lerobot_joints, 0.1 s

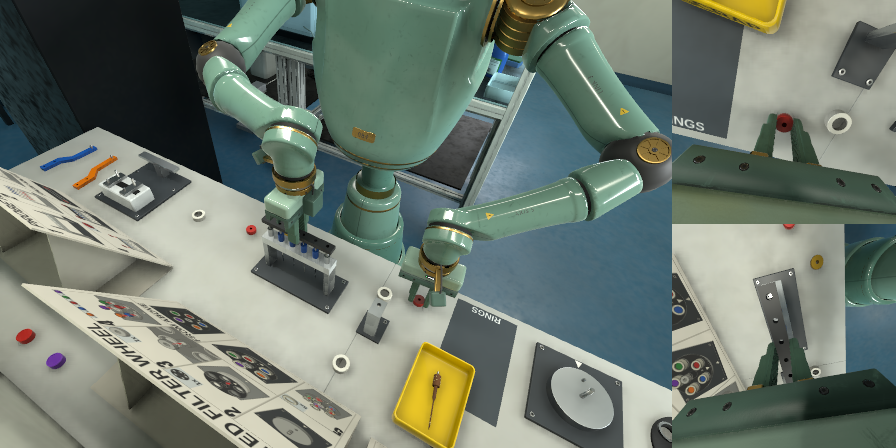R joints 69 4 -77 76 104 -115 16, 455 22 152, 0 1 -100, -100 -1 0, 17. L joints 60 53 -94 104 85 -78 85, 373 270 18, 0 -1 -100, 10 -100 1, 21. Torso joints 484. Base. Camera 809 280 642, -61 -31 -73, -50 87 5
{"right_j1.pos": 69.4, "right_j2.pos": 4.4, "right_j3.pos": -77.5, "right_j4.pos": 76.1, "right_j5.pos": 104.2, "right_j6.pos": -115.2, "right_j7.pos": 16.2, "right_grip.pos": 15, "left_j1.pos": 59.5, "left_j2.pos": 53.4, "left_j3.pos": -93.6, "left_j4.pos": 103.9, "left_j5.pos": 84.5, "left_j6.pos": -78.5, "left_j7.pos": 84.9, "left_grip.pos": 19, "t1.pos": 484.5, "forward.pos": 0.0, "left.pos": 0.0, "turn_left.pos": 0.0}

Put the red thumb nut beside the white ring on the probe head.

{"right_j1.pos": 69.3, "right_j2.pos": 4.4, "right_j3.pos": -77.7, "right_j4.pos": 76.3, "right_j5.pos": 104.1, "right_j6.pos": -115.3, "right_j7.pos": 16.4, "right_grip.pos": 0, "left_j1.pos": 59.5, "left_j2.pos": 53.4, "left_j3.pos": -93.6, "left_j4.pos": 104.0, "left_j5.pos": 84.5, "left_j6.pos": -78.5, "left_j7.pos": 84.9, "left_grip.pos": 0, "t1.pos": 484.4, "forward.pos": -0.1, "left.pos": 0.0, "turn_left.pos": 0.0}
